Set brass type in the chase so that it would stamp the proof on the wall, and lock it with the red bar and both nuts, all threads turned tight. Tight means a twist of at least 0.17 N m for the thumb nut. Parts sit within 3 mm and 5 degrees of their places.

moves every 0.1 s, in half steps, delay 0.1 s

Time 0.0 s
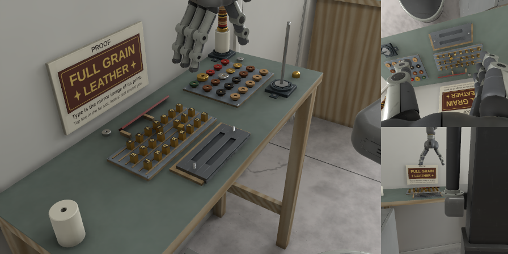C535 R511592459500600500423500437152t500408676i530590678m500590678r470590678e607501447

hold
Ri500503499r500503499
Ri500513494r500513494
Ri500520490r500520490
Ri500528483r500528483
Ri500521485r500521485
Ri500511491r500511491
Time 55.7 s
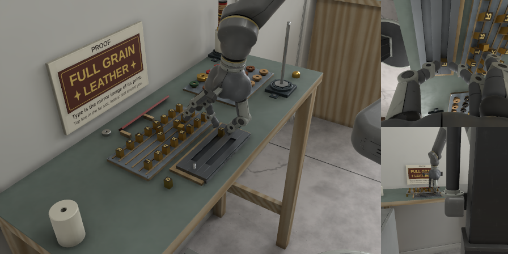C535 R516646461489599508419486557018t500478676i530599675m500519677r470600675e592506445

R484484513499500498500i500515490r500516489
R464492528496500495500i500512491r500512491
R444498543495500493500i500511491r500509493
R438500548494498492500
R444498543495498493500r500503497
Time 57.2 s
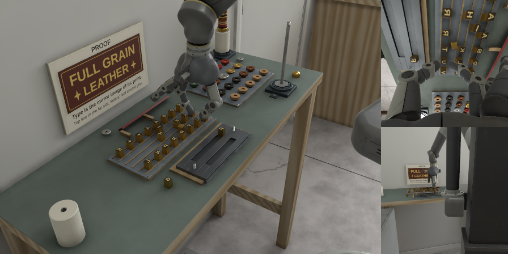C535 R499644473496600503418495557020t500478676i530624657m500521678r470621660e579515454

R501528502
R501528502
R500520500r500503497
R502512499
R500506500r500503497
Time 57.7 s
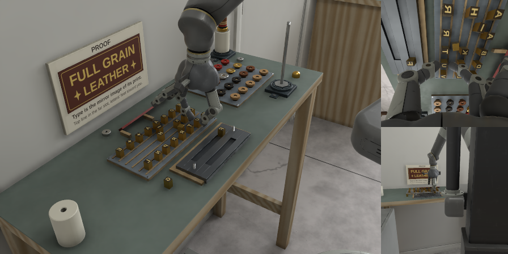C535 R500650473496600503418495557020t500478676i530624657m500520678r470619662e576518455

Rr500503497
Rm500501500r500503497
Rr500503497
hold
Rt500504500m500497500r500508493
Rm500496500r500509492
Rt500504500
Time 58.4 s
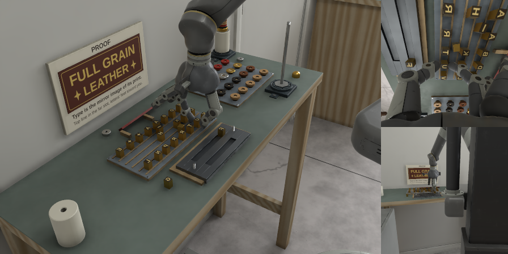C535 R499650473496600503418495557017t500479676i530624657m500519678r470618663e576518455

Rt500501500m500496500
Rt500502499i500500501m500497499r500505496
Rt500505498i500496504m500492497r500502499
Rt500509496i500493506m500487494r500496503
Ri500493506r500491507
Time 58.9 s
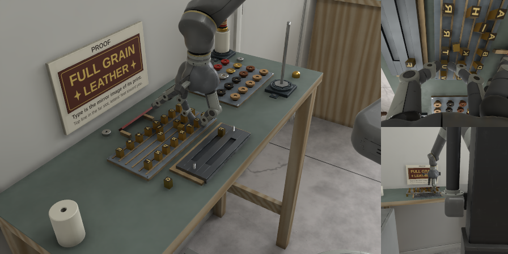C535 R499650474496600503418495557012t500481675i530621660m500516677r470620661e576518455

R500498500t500509497i500492506m500487495r500491507
R500490500i500492506r500495504
R502478499i500492506r500498501
R507468495501500502500i500492505r500499501
R515462485502500504500i500492505
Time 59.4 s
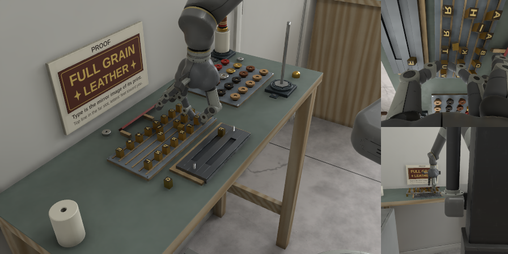C535 R500646473495600503418494557011t500482675i530610669m500516677r470609670e579516454

R532470463506500508500i500493504r500496502
R548484445509502511500i500492504r500498501
R554494438510502513500r500498501
R550498444509500511500i500494503r500496502
R534502462505500507500i500495502
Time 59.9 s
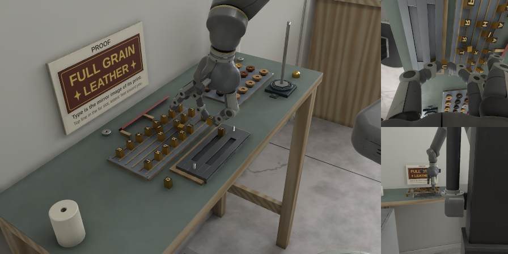C535 R511642460485598511420481557011t500482675i530599674m500516677r470605672e593506443

R517502480502500504500
R506506493i500497501r500496502
R502508499
R500508500r500496502
hold
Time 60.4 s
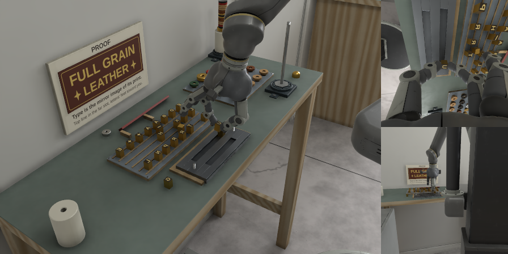C535 R514644457483598511420480557011t500482675i530595676m500516677r470599675e594505441

hold
Rr500498501
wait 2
R502510499503500501500
R502520499
R502522499
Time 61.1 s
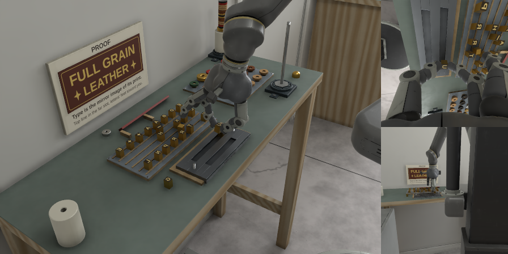C535 R514646457483598513420479556011t500482675i530595676m500516677r470597676e593506441

R501518502
R503512501
R503506501
R502504499
R504502498499500498500
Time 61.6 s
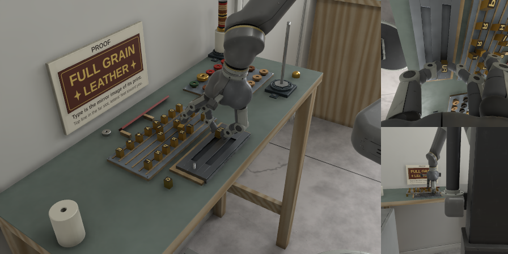C535 R514649457483598513420479556011t500482675i530595676m500516677r470597676e591507441

R503502501496500495500
R500502504494500492500
R498504505494500492500
R499504503495500493500
hold
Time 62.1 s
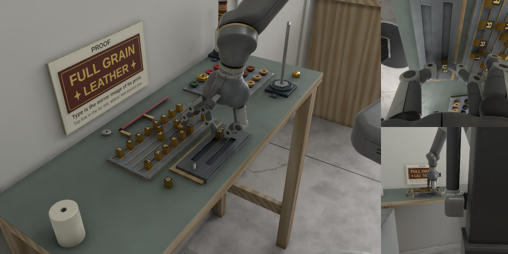C535 R514650458489599508419486557011t500482675i530595676m500516677r470597676e588508444

hold
R500500500t500506498m500490496r500499500
Rt500502499m500497499
Rt500499500m500501500r500501500
Rt500498500m500502500r500501500
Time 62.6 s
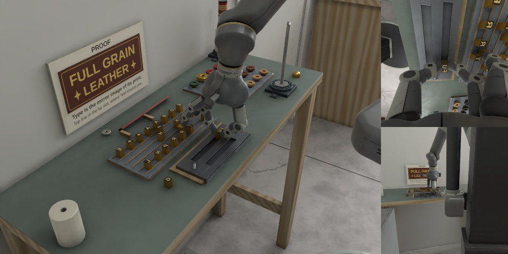C535 R514650458489599508419486557013t500481675i530595676m500517678r470596676e588508444

Rt500497500m500502500
hold
hold
R500492500
R500482500t500498500
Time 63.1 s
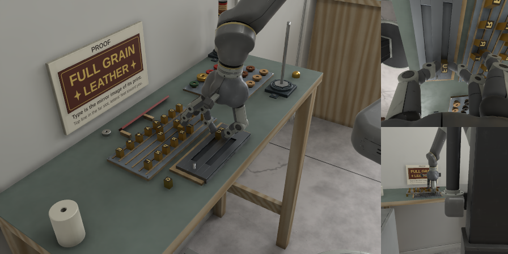C535 R514649458489599508419486557017t500479675i530595676m500519678r470597676e589508444

R500476500i500507497r500506497
R499474503t500499501i500516491m500501500r500515491
R494478507i500517491r500520487
R487484514499502498500i500516490r500519487
R466492532497500497500i500514490r500513490
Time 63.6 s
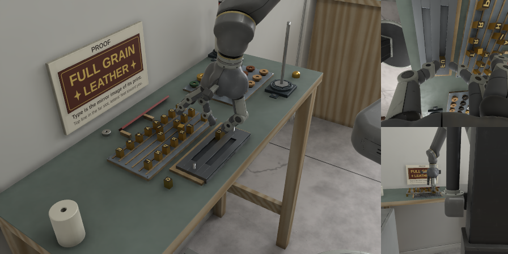C535 R513643459489599508419487557019t500478676i530612667m500520678r470616664e591507444

R448498550496500495500i500511491r500508494
R435502562496500495500i500508493r500504496
R430500565496500495500t500499500r500502498
R434498560496500495500r500502498
R446496551498500496500i500501499r500505496
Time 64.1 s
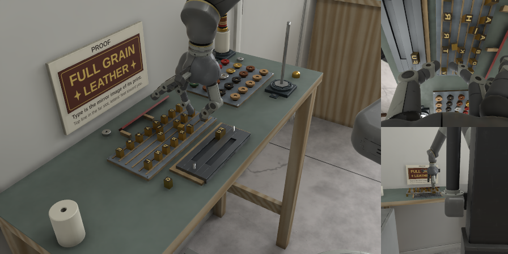C535 R496643475495600504419493558020t500477676i530624657m500520678r470621660e578516454

R465498535499500498500
R481498517r500502498
R494504507
R499506503
R500508500
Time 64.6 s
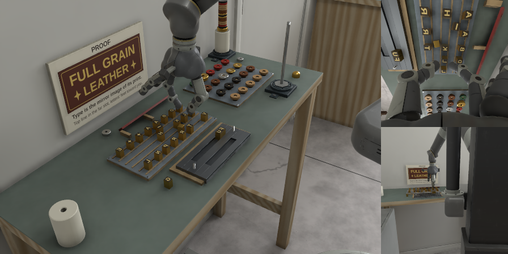C535 R491643480496600503419495558020t500477676i530624657m500520678r470624657e574520457

hold
hold
hold
R500514500
R499528498500498500500
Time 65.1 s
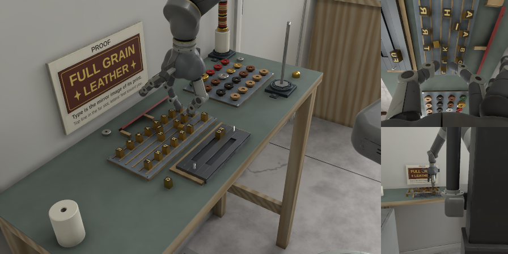C535 R490645480495600503419494558020t500477676i530624657m500520678r470624657e573521457

R499530498
R498520501
R500510500
R500506500
hold
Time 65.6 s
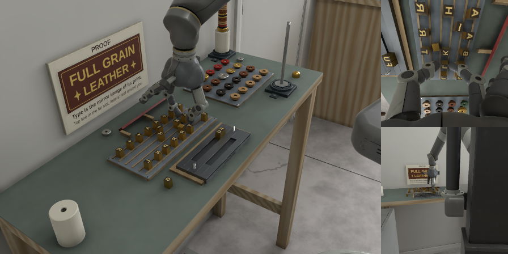C535 R490650480496600503418494557020t500477676i530624657m500520678r470624657e571523458

Rm500501500
hold
hold
Rt500506500m500496500
hold
Rm500496500
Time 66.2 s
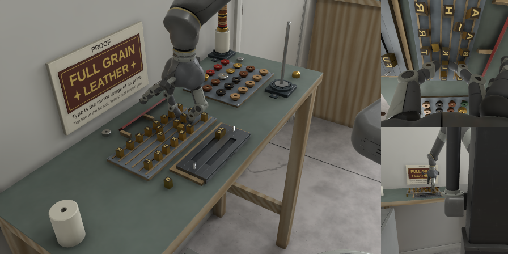C535 R490650480495600503418494557015t500480676i530624657m500518678r470624657e571523458

Rm500495500
Rt500503498i500499501m500495498r500499501
Rt500507497i500496504m500490496r500494505
Rt500510496i500493506m500486494r500493506
Ri500492506r500492506
R502494499i500492506r500492506
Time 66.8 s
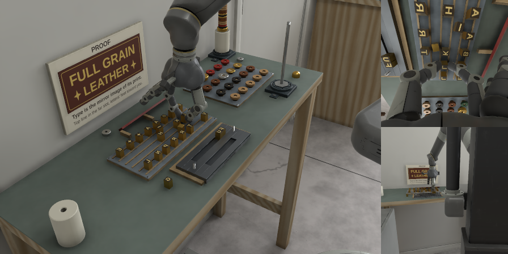C535 R490650480495600503418494557011t500482676i530620661m500516678r470619662e571523458

R502484499i500492506m500486495r500492506
R503474497i500492505r500492505
R508464492i500492505r500492505
R522464475502500504500i500492505r500492505
R542476452505500507500i500492505r500492505
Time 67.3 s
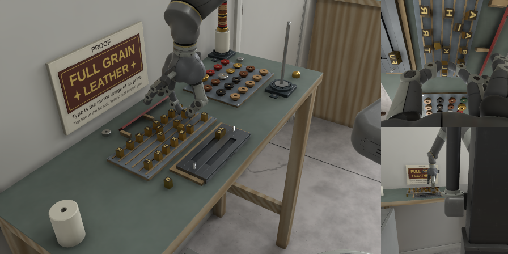C535 R491644478495600504418494557011t500482676i530607669m500516678r470607670e576518455

R556488433508500508500i500492505r500492504
R563496423508500509500i500491504r500495502
R563500428507502510500r500497501
R557500435506502508500i500496502r500496501
R542500450504500505500
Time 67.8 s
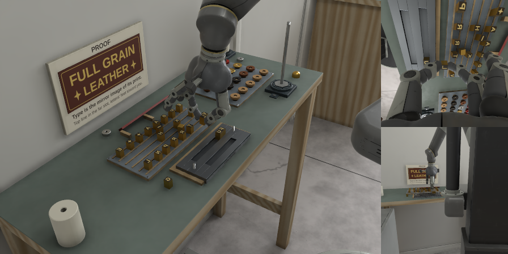C535 R507642460486598510420482557011t500482676i530595676m500516678r470598675e591507443

R524502470503500503500
R512504486
R505508496
R500508500
hold
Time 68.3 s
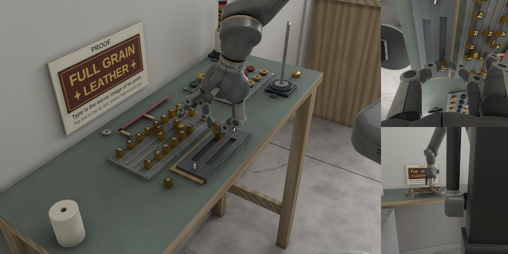C535 R512643454483598512420479557011t500482676i530595676m500516678r470594676e593506440

R500502500
hold
hold
hold
R500502500501500502500
R499504498
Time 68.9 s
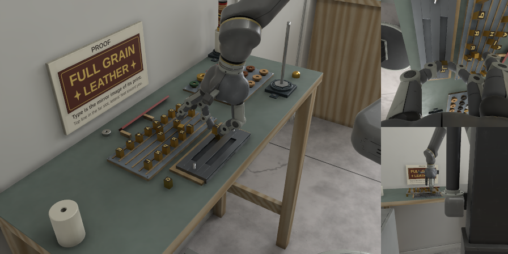C535 R512644454483598512420479557011t500482676i530595676m500516678r470594676e593506440

R499510498501500502500
R500518500
R503520501
R503516501
R501510502
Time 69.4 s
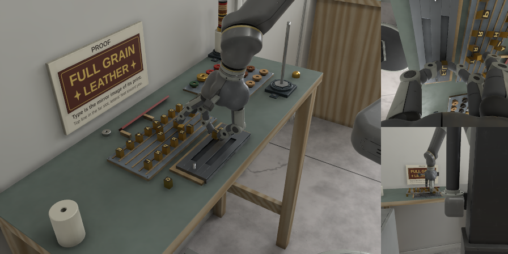C535 R512648454482598513421478557011t500482676i530595676m500516678r470594676e590507440

R501506502
R502504499
R504502498499500498500
R503502501496500495500
R498504505494500492500
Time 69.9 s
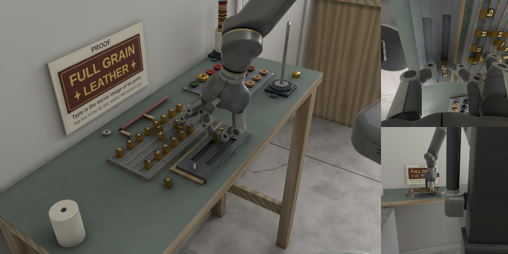C535 R512649454484598512420480557011t500482676i530595676m500516678r470594676e589508441

R498504505494500492500
R499502503495500493500
hold
hold
Rt500507498m500489496
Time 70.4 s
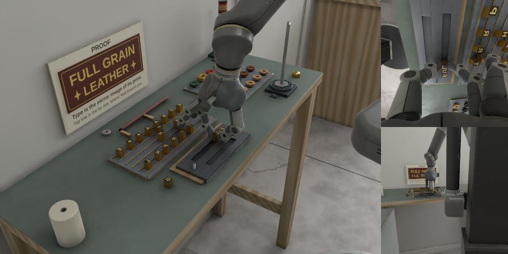C535 R512650455489599508419486557011t500482675i530595676m500516678r470594676e587509443

Rt500502500m500496499
Rt500499500m500501500
R500502500t500497500m500502500
Rt500496500m500502500
Rm500501499
Rt500496500i500504498m500501499r500504498
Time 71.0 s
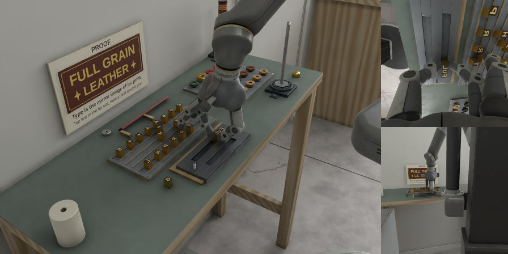C535 R512650455489599508419486557015t500481675i530595676m500520678r470594676e587509443

Rt500496501
R500500500t500495501
R500492500
R500484500
R501476502t500499500i500509495r500509496
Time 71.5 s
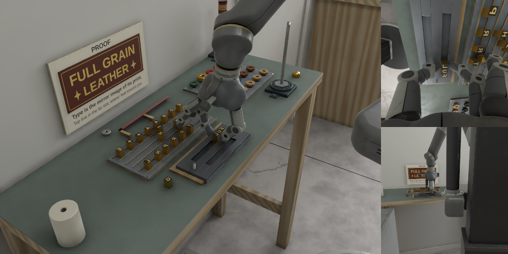C535 R512649455489599508419486557020t500477676i530598675m500521678r470598674e588508443

R498474501i500516490r500517491
R492476497i500516490r500516491
R483484492i500515490r500515490
R463492479499500498500i500511492r500511491
R442498466497500497500i500508494r500508493
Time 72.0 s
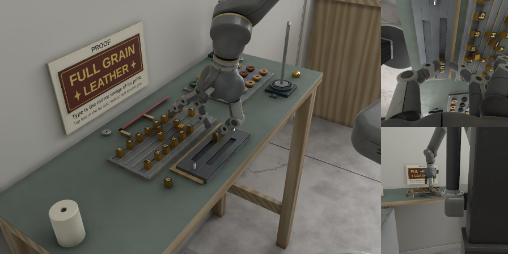C535 R509643454489599508419486558021t500477676i530619662m500521678r470619662e588508442

R428500459496500495500
R423500457r500503497e442534501
R420500454498500496500r500503497
R420500456497500497500i500501499r500503497
R420500454497500497500r500506495
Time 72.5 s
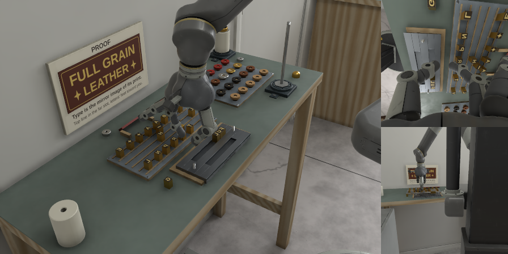C535 R489643442493600506419491558021t500477676i530624658m500521678r470618663e573518441

R422498455497500499500
R429498461497500499500r500505496
R440498467497500499500r500503497
R460498478
R480500489
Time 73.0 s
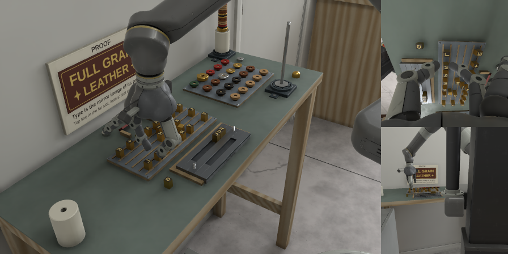C535 R470643431496600503419495558021t500477676i530625657m500521678r470624658e560529437

R494502496
R498506501
R500508500
hold
hold
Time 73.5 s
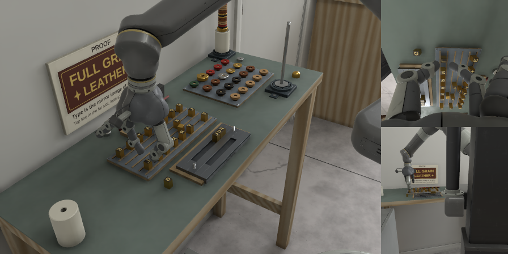C535 R469644430495600503419494558021t500477676i530625657m500521678r470625657e559530437

hold
hold
R500514500499498498500
R501528497499496498500
R499530498
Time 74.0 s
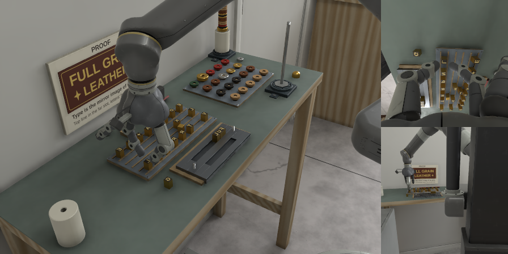C535 R469647429496600503418495557021t500477676i530625657m500521678r470625657e558531437

R500522500
R502510499
R502504499
R500502500
hold
